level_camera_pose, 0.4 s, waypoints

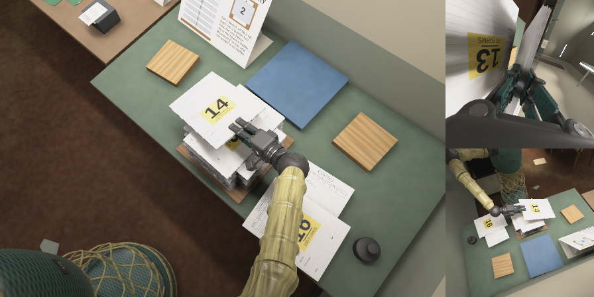R -12 915 416, -65 31 69, -22 -95 23, 11. Base. Camera 1160, -6 93 35, 100 7 0
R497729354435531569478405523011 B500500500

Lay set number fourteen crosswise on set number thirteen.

R513733341427514567488401508000
